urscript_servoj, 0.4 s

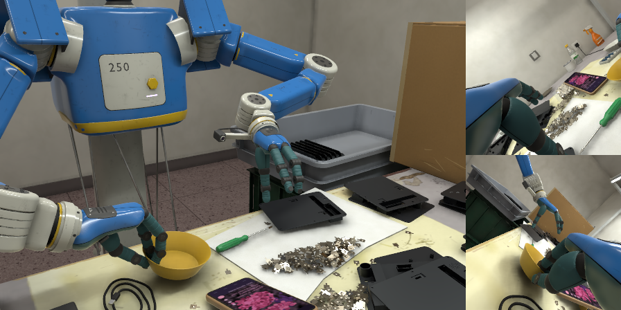R joints 38 37 -21 70 -72 80 103, 596 -146 793, 0 45 -89, 0 89 45, 0, tips 17 40 124, 22 52 126, 4 52 124. L joints 43 63 -63 127 -5 -58 88, 573 120 836, 52 -17 -84, -83 14 -54, 96, tips 16 12 123, 21 -106 124, 4 -106 126. Torso joints 502. Base. Camera 1134 -313 1155, -81 48 -33, 51 86 0
servoj([0.6652, 0.6520, -0.3696, 1.2163, -1.2617, 1.4016, 1.7950]) # right
rq_move(255) # right
set_thumb([0.017, 0.040, 0.124]) # right
set_index([0.022, 0.052, 0.126]) # right
set_middle([0.004, 0.052, 0.124]) # right
servoj([0.7486, 1.0974, -1.1031, 2.2248, -0.0941, -1.0105, 1.5375]) # left
rq_move(0) # left
set_thumb([0.016, 0.012, 0.123]) # left
set_index([0.021, -0.106, 0.124]) # left
set_middle([0.004, -0.106, 0.126]) # left
set_torso([0.502])
set_base([0.000, 0.000, 0.0000])

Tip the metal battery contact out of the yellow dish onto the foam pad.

servoj([0.6600, 0.6400, -0.3774, 1.1871, -1.2646, 1.3975, 1.7625]) # right
set_thumb([0.020, 0.062, 0.115]) # right
set_index([0.019, 0.034, 0.118]) # right
set_middle([0.005, 0.047, 0.121]) # right
set_thumb([0.016, 0.013, 0.123]) # left
set_middle([0.004, -0.107, 0.125]) # left
set_base([0.000, 0.000, 0.0005])
